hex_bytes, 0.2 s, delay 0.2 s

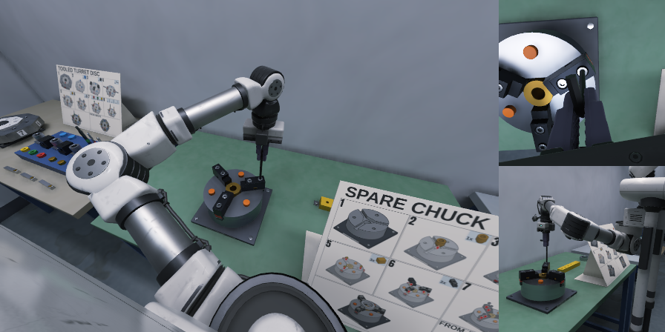R 41 356 413, 0 100 0, 98 0 -19, 8. Base. Camera 613, 0 70 72, 100 0 0

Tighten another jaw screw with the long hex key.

7F57F37C380980648FFFF800800800
